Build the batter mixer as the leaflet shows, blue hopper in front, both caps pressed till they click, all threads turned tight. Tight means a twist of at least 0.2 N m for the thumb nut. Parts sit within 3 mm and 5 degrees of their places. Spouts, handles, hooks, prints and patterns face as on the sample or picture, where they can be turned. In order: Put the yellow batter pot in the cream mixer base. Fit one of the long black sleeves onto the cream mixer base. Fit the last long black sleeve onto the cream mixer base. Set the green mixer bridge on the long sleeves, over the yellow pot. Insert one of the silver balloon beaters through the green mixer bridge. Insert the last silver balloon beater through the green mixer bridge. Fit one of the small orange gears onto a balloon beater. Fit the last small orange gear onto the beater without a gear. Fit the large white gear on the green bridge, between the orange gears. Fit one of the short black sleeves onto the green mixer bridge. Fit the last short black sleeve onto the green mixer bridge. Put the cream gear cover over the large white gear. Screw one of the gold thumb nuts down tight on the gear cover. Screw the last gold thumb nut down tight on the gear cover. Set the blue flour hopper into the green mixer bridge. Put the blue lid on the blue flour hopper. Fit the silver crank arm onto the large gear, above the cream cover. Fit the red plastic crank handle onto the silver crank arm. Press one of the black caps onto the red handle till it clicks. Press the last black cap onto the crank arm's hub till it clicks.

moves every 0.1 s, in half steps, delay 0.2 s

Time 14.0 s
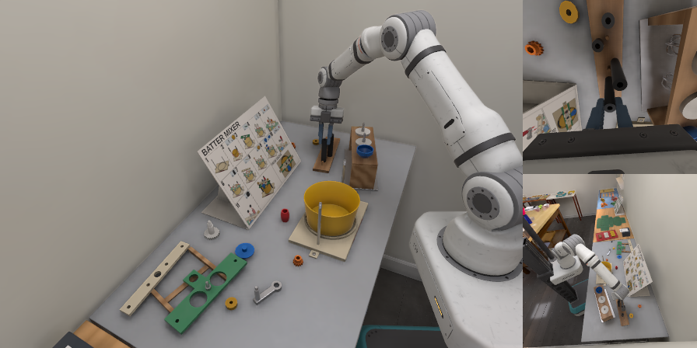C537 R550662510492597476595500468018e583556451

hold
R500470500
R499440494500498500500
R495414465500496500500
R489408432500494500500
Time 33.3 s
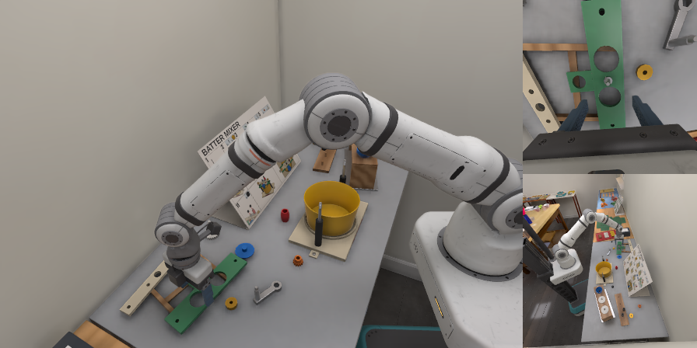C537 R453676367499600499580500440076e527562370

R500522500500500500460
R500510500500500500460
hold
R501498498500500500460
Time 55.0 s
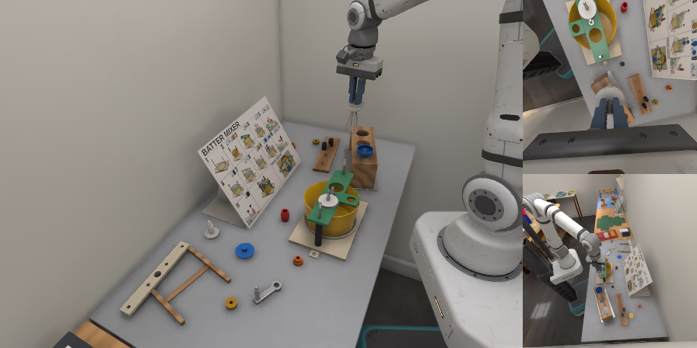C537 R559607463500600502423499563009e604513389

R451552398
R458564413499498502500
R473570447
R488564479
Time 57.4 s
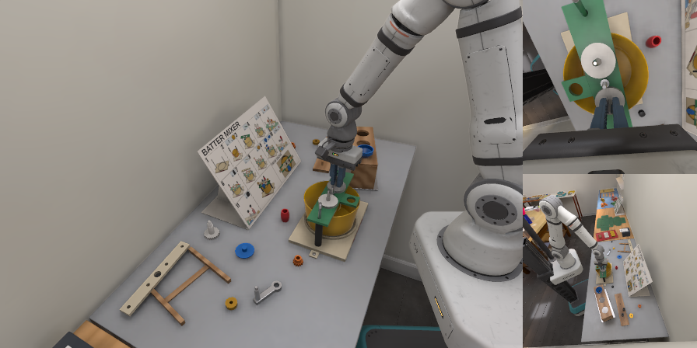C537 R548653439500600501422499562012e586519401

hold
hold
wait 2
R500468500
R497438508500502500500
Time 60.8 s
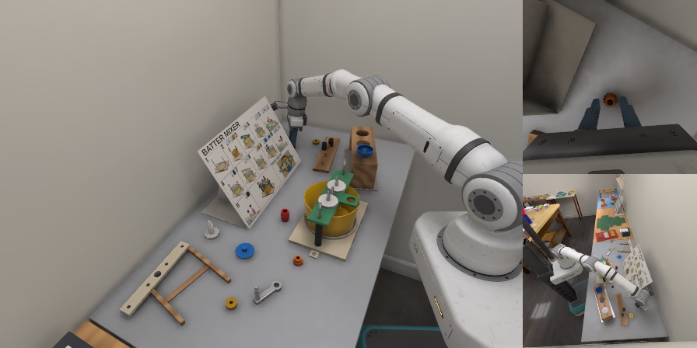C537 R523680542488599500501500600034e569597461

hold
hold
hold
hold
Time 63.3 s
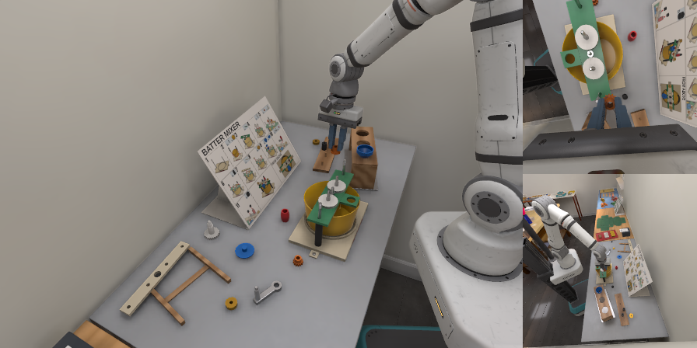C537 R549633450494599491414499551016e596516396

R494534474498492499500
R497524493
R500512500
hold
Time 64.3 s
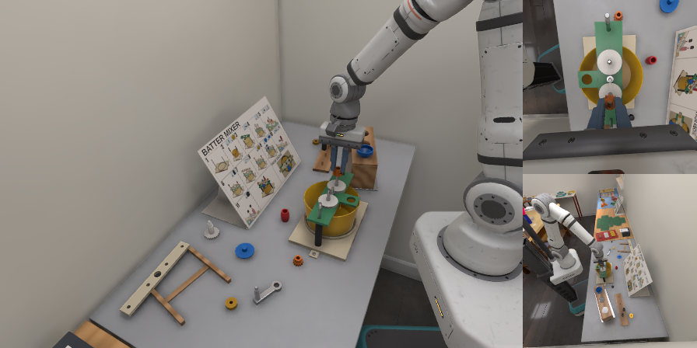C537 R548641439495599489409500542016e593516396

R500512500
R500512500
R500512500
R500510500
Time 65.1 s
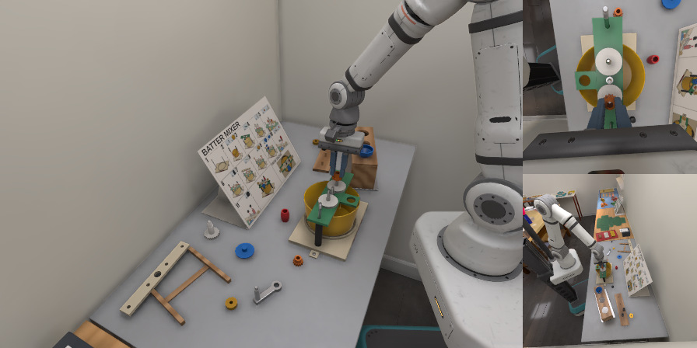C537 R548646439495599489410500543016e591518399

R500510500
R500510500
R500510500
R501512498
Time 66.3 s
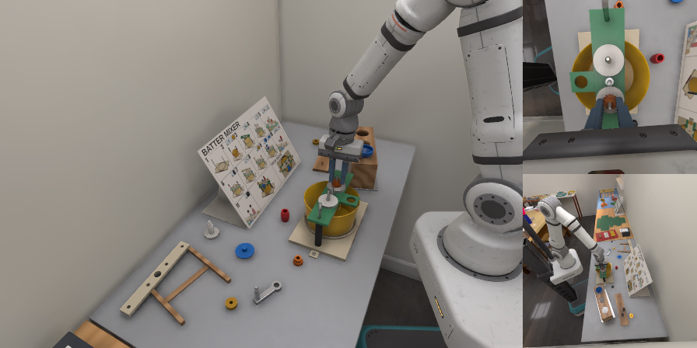C537 R548651439495599489410500543029e588519403

hold
hold
R498468499
R491440496500504500500
R453436480503516499500
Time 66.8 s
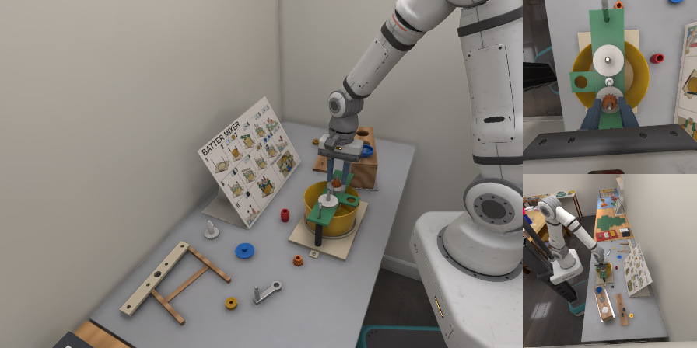C537 R547646439495599489410500544030e589519401

R412456459504528498504
R391484437505538496500
R398510419505544496500
R418534404504548498500
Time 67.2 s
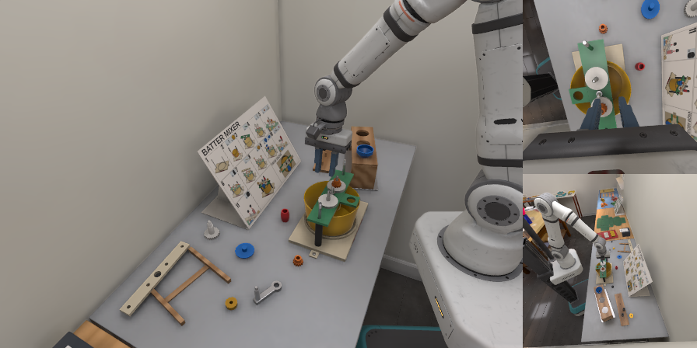C537 R532639431495600493419500559034e588517393

R435552397504548498500
R458572396502548497500
R473586401502548497500
R488602416502546497500
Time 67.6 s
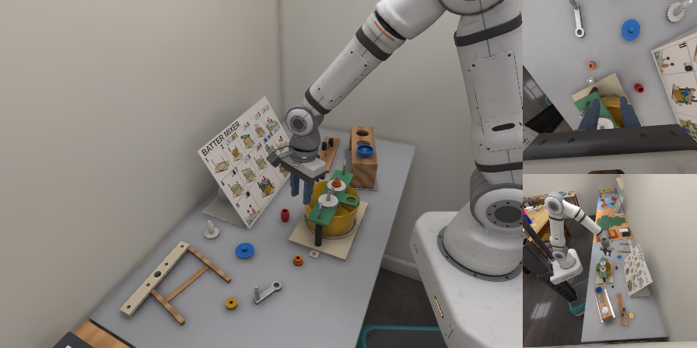C537 R517651407497600498448500586034e576520388

R497612434501540496500
R502602462501528496500
R503578485501518498500
R502540497
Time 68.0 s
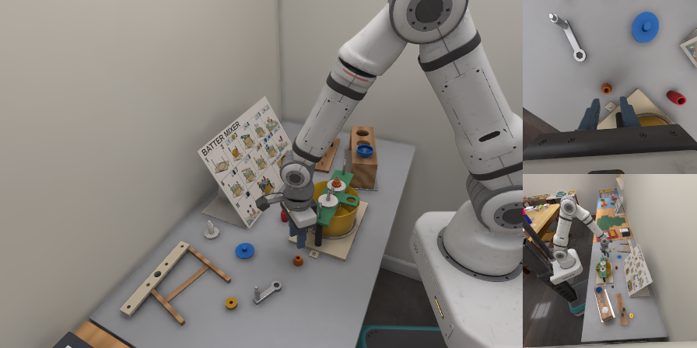C537 R516673396500600501471499596034e557530386

R501514498
hold
hold
R503512499500498500500
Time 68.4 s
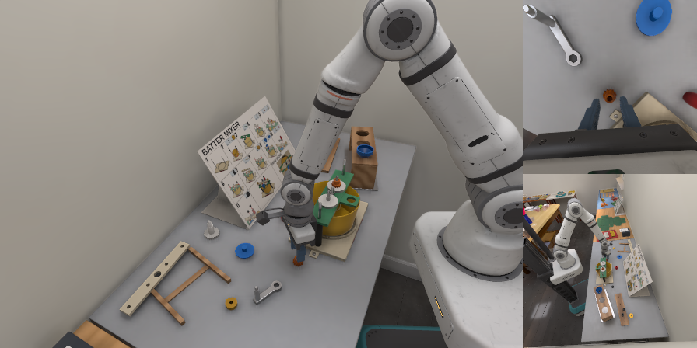C537 R516676396499600501474499596034e553533387

R503524499500494500500
R500528500498494499500
R499524502500494500466
R502514501500496500500
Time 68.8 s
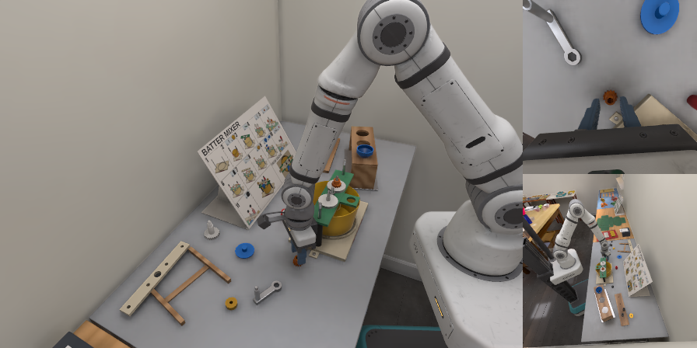C537 R516681396500600500470500596034e550536387

R501506498
hold
hold
hold
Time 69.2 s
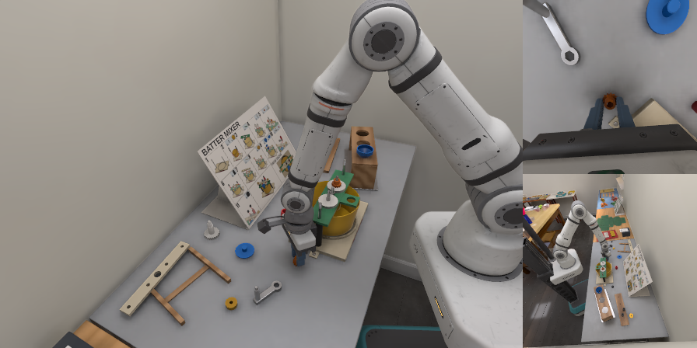C537 R516682396500600500469500595016e548537388

hold
hold
R501470503500496500500
R500436507500490500500
R500404522500482500500
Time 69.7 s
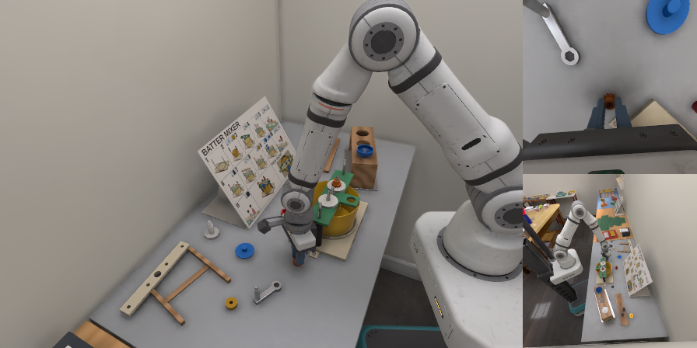C537 R516678396500600500467500594016e550536387

R498388538500474500500
R501384559500468500500
R509390572501464498500
R526402581501462498500
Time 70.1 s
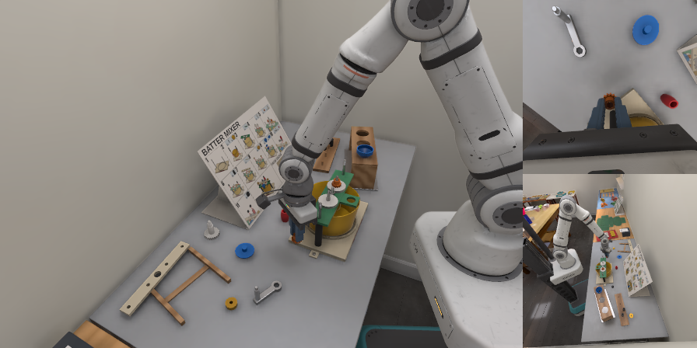C537 R516655405499600500449500586016e568524387

R546412581501462498500
R575430567500464500500
R594452550500468500500
R584486529501476498500
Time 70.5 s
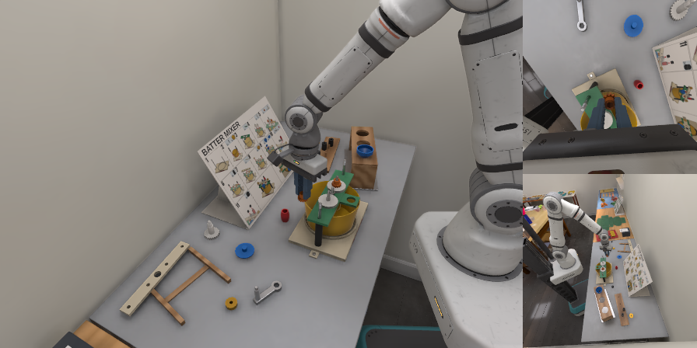C537 R526639419499600500430500571016e586517388

R561516513501486498500
R531526504501492498500
R512520501
R501510498
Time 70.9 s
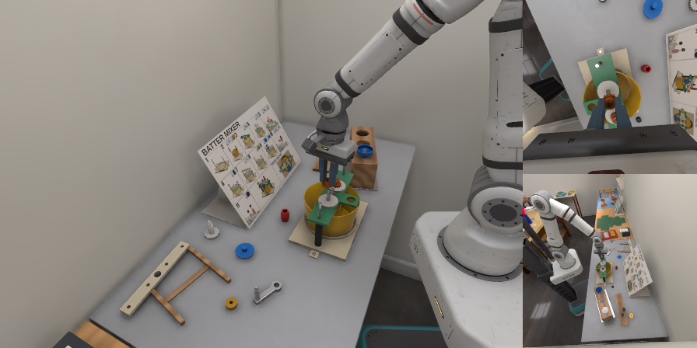C537 R539639424499600500421499561016e593515387

R498504499
hold
hold
hold
R500504500500502500500
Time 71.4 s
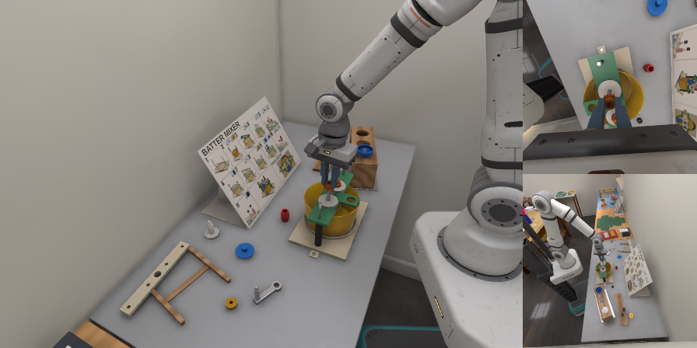C537 R539641423500600501421499561016e592515388

R500508500500504500500
R500510500500504500500
R500510500
R500510500
R500512500
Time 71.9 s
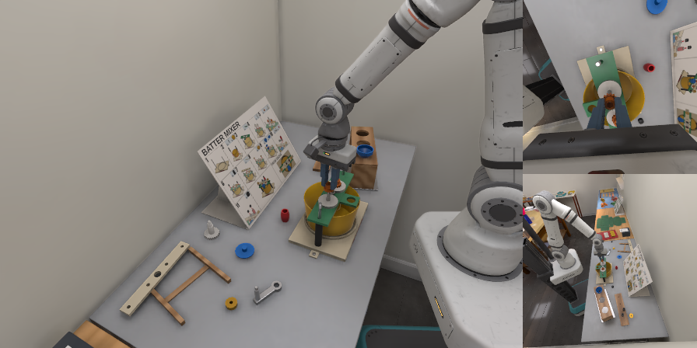C537 R539643423500600501422499563016e591515388

R500512500
R500512500
R500510500
R501510498
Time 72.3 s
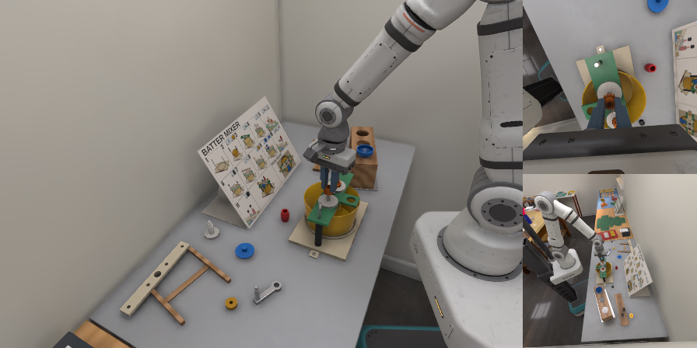C537 R539645424500600501422499563016e589516390

R501510498
R500512500
R499512502
R500512500
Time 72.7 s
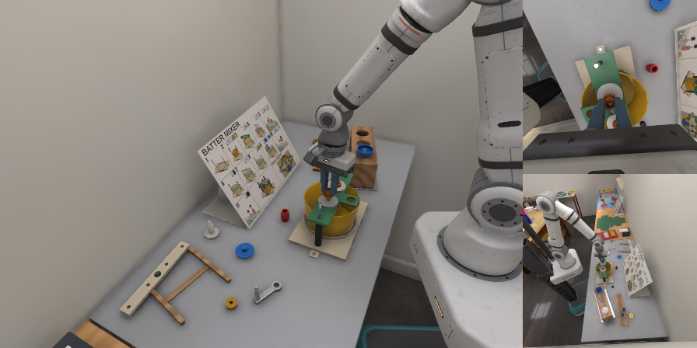C537 R539647423500600501422499563016e587517391

R500510500
R500510500
R502510501
R502508501
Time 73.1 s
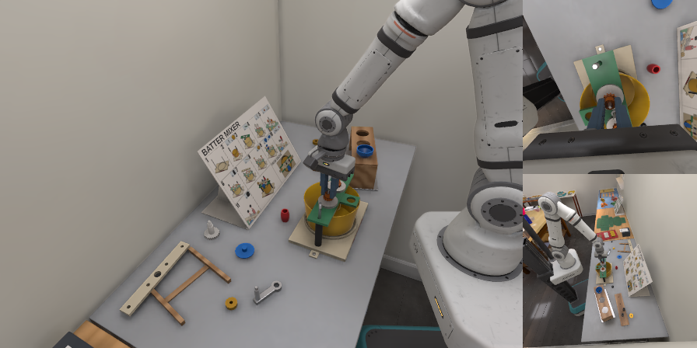C537 R539650423500600501422499563016e585517392

R502504501500500500514
hold
hold
hold
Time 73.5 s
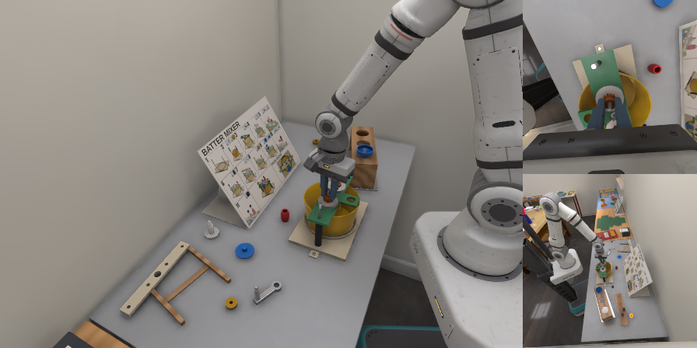C537 R539651424500600501422499563021e585518393

hold
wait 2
R494472501500502500500
R483444500500504500500
R448432501500508500500
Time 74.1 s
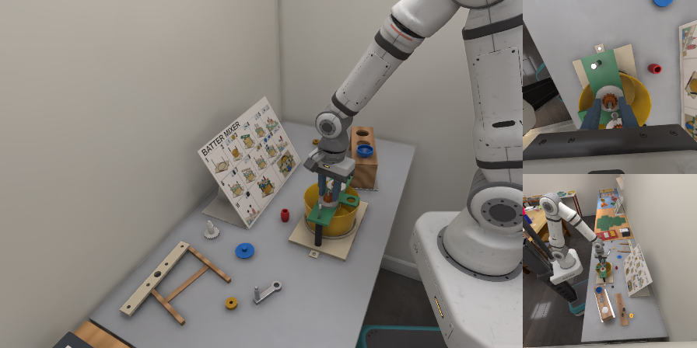C537 R539651424500600500422500563030e586517392

R412436500500512500500
R386448504500514500500
R380458502500516500500
R377470502500520500500
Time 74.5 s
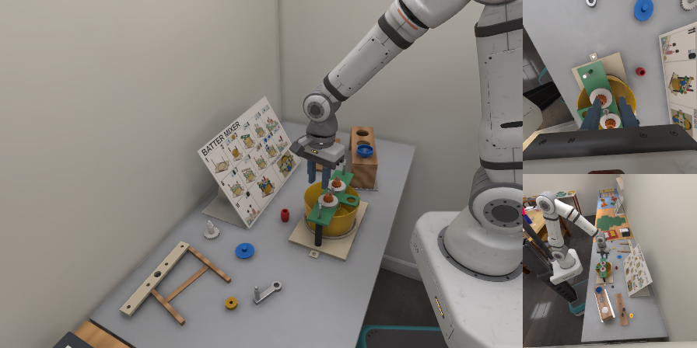C537 R526637424500600501427499568030e584517389

R374478503499520502503
R371484503499520502500
R372490502499520502500
R372500502500520500500
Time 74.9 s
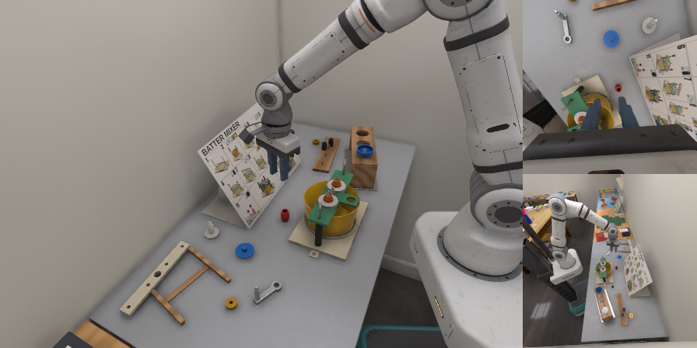C537 R499631424500600500437500578030e569524392

R371508503500518500500
R374522503501518503500
R381540503501518503500
R404568502499514502500
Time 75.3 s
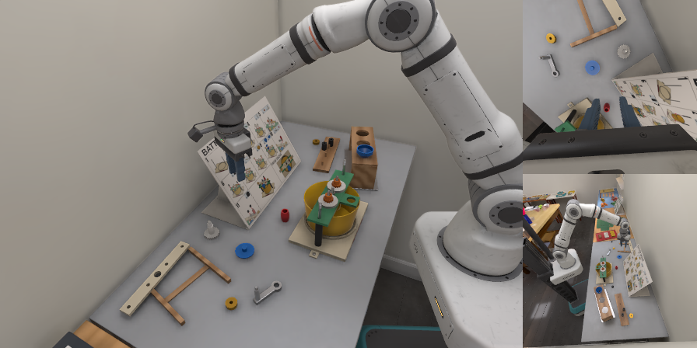C537 R472631425501600500449500586033e549538396

R431596501499512502500
R466614501
R490616500
R502598501
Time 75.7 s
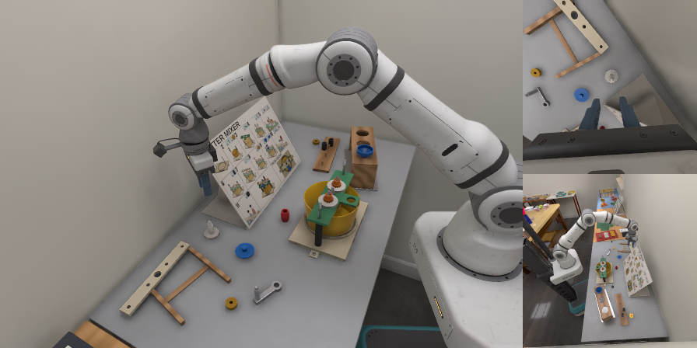C537 R454647425500600500458501591033e534556398

R502572501502500501500
R502538501
hold
hold
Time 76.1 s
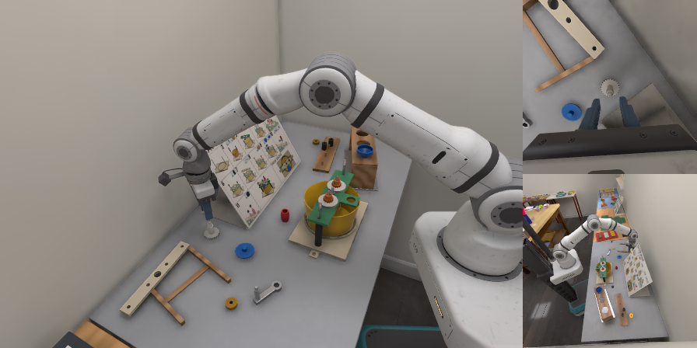C537 R453666425500600500458500591033e530563400

R500498500
R500504500
R500530500
R502556501
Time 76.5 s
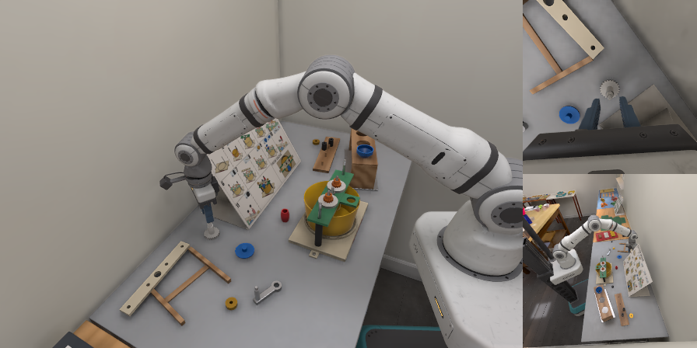C537 R453666425500600500458500591033e530563400

R500564500
R500556500500500500467
R501534498
hold
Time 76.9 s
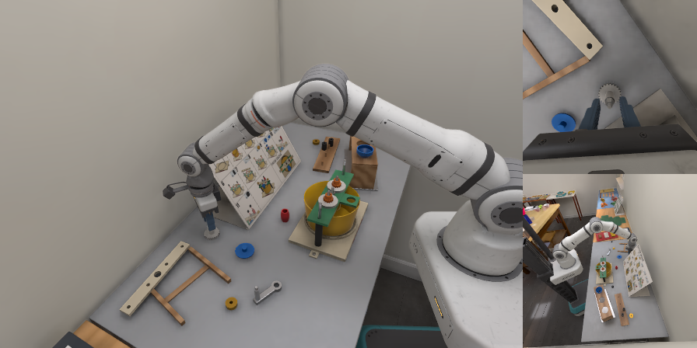C537 R453679425500600500458500591033e527570401

R500500500
hold
hold
hold
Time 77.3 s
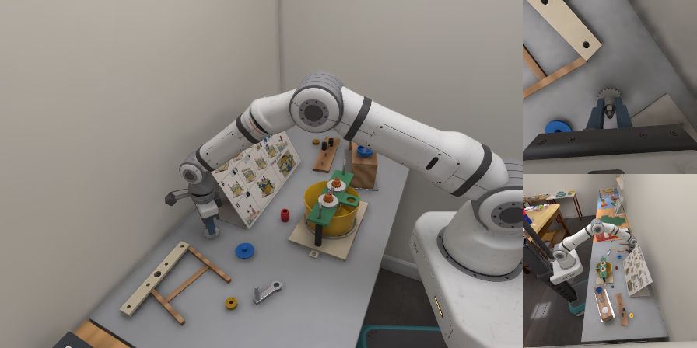C537 R453680425500600500458500591017e527571401

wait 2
R500470500
R500436500
R500400500
R500382500
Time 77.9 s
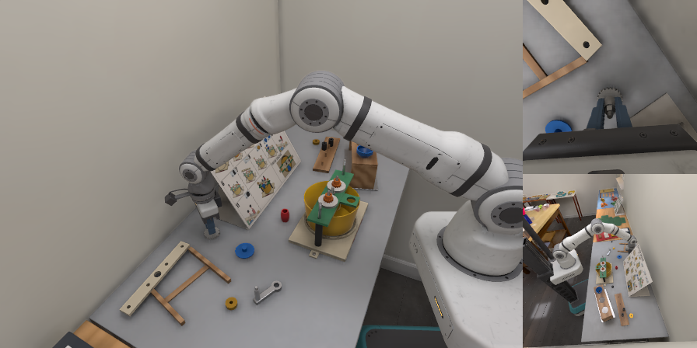C537 R453674425500600500458499591016e528567400

R500370500
R502368501
R503368502500498500500
R511372505500496500500
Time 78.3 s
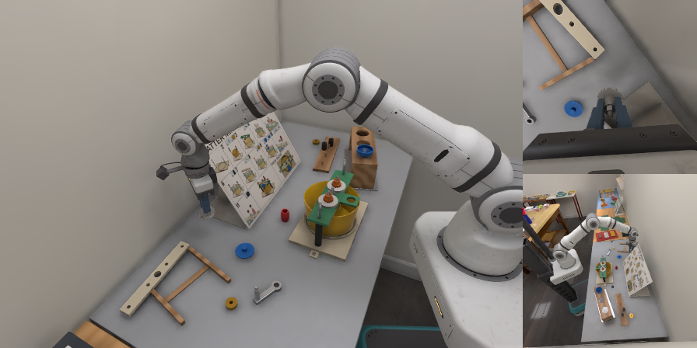C537 R453647425499600500458499591016e535555398

R539388517498490499500
R570408532498484499500
R598436541500482500500
R612460541501480498500
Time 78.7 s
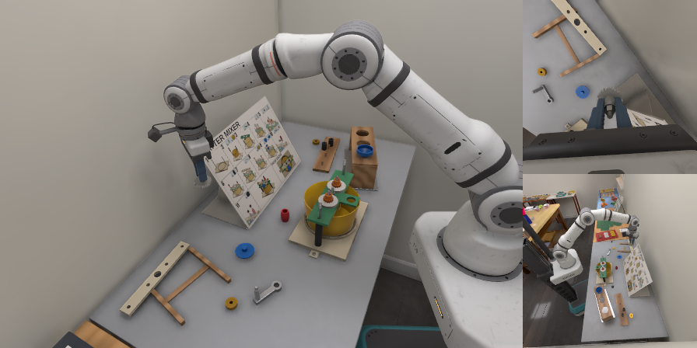C537 R459626428500600500453500588016e546543398

R623480537501478498500
R626494532501476498500
R631506522500476500500
R630514512500476500500
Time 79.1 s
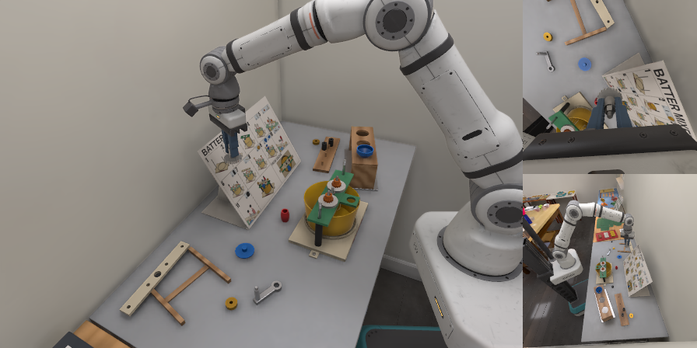C537 R483618436499600500440499580016e565528397

R629520504501476498500
R627526496499476497500
R624536489499478497500
R620542481500478500500
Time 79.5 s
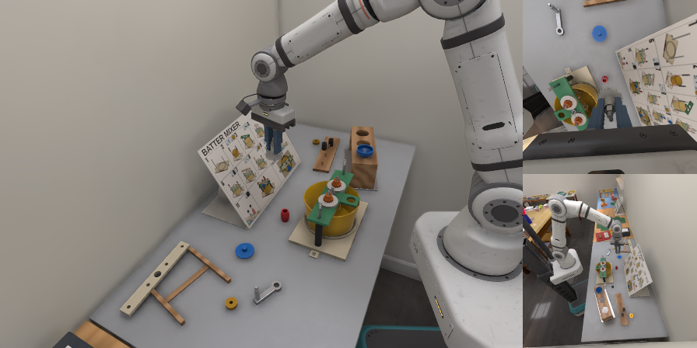C537 R514623438499600500425499567016e582519394

R615552475500480500500
R603558471501482498500
R571560478501486498500
R540556488
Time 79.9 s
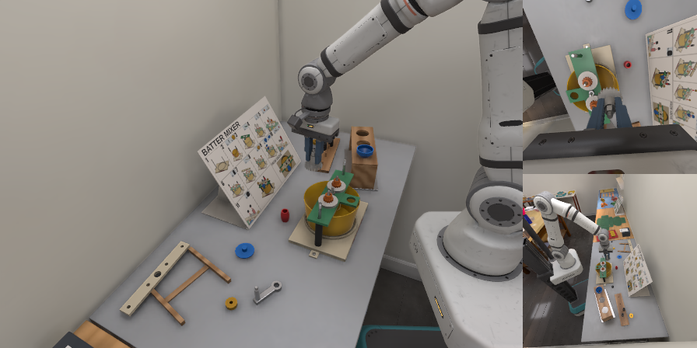C537 R536632434499600500417499556016e594515389

R518542495498496499500
R504524498
R498508499
hold
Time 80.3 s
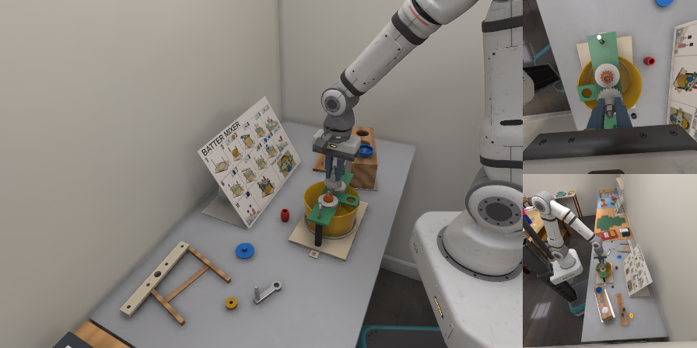C537 R544643431500600500414500551016e592516391

hold
hold
R500502500500502500500
R500508500
R500510500
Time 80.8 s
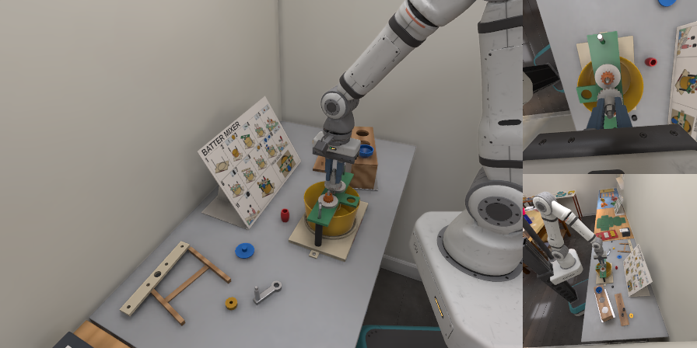C537 R544644431500600500414500552016e591516392

R500510500
R500510500
R500512500
R500512500
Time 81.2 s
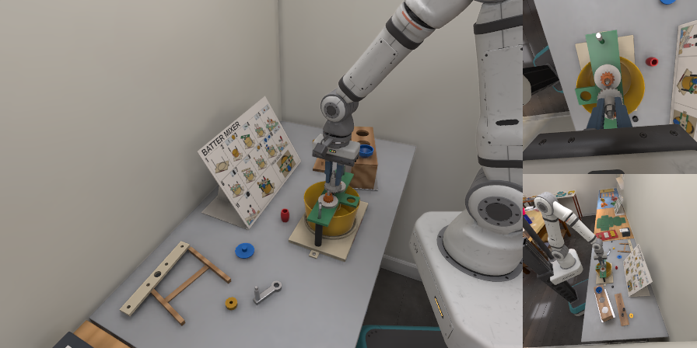C537 R544646431500600500415500552016e590516393

R500512500
R500510500
R500510500
R500508500
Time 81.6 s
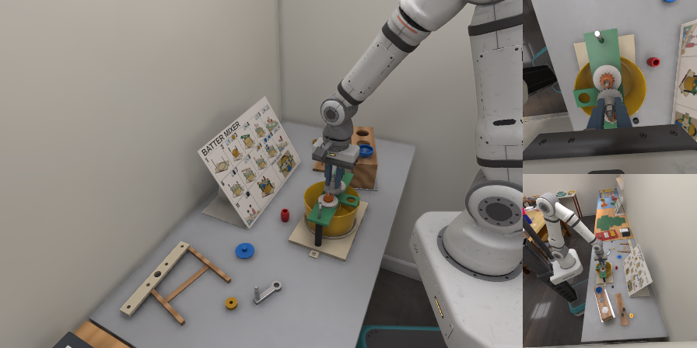C537 R543649431500600500414500552016e588517394

R502506501
R502502501500500500510
hold
R500498500
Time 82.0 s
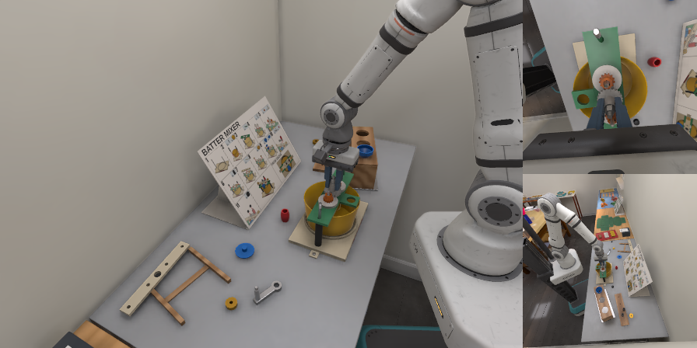C537 R544650432500600500414500552017e587518395

hold
hold
hold
hold
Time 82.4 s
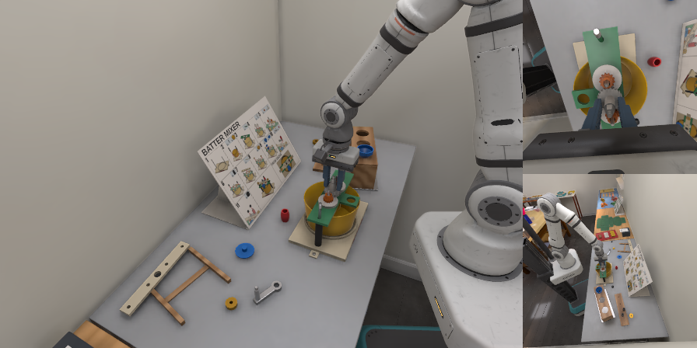C537 R544649432500600500414500552026e587518395

hold
R500472500
R503444507
R520434538500506500500
R535446576500510500500
R543470603500514500500
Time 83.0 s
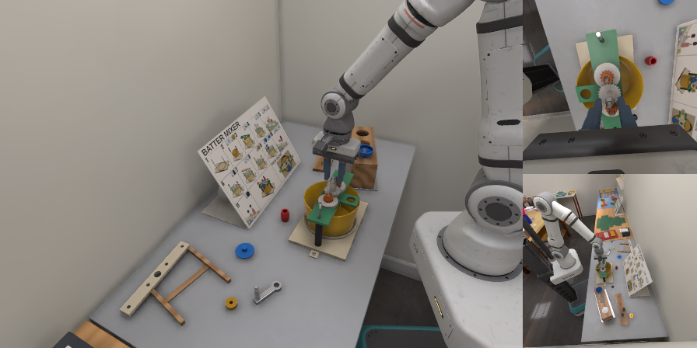C537 R546639437500600500416499554026e593515391

R544492616500514500500
R539510622501516498500
R534520626501516498508
R528526624501518498500
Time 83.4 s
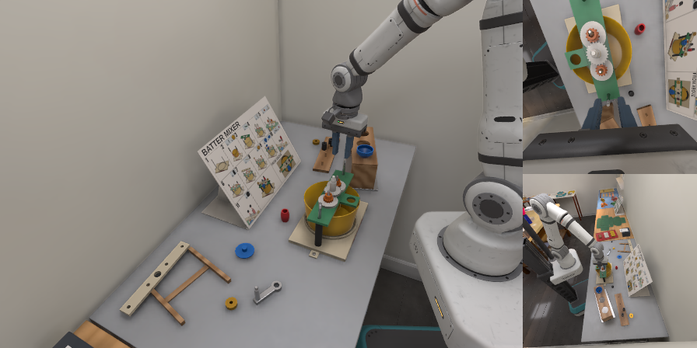C537 R554637458499600500421499562026e594517401

R521530624500518500500
R513534626500518500500
R507538627503518499500
R499544624503518499500
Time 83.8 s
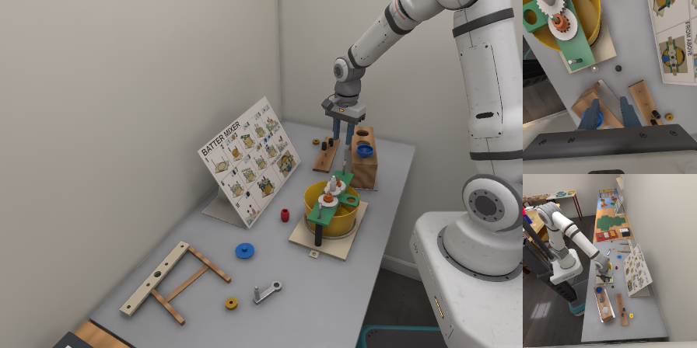C537 R559642484499600499430500571034e591526420

R495548620503518499500
R488552619501518498500
R484556615500516500500
R478566609502516501500
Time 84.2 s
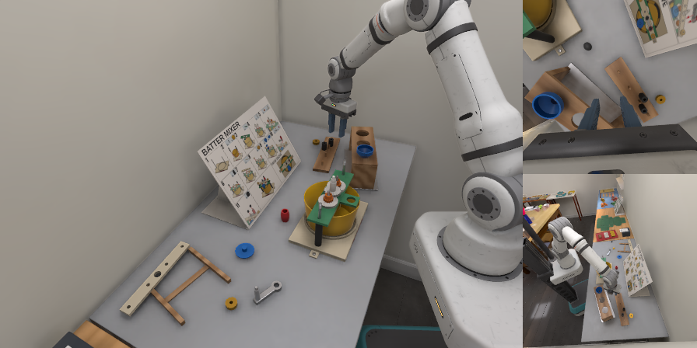C537 R558653513500600500441500581034e587541439

R477574596503514499500
R482572565503510499500
R489562534
R495536514502502501500
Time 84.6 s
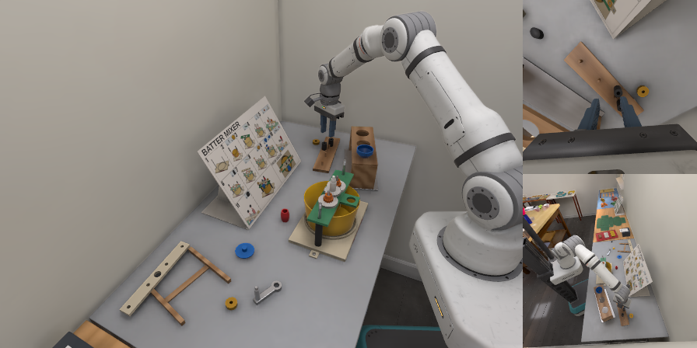C537 R555665530500600500448500585034e583561454

R498514503
hold
hold
R500512500
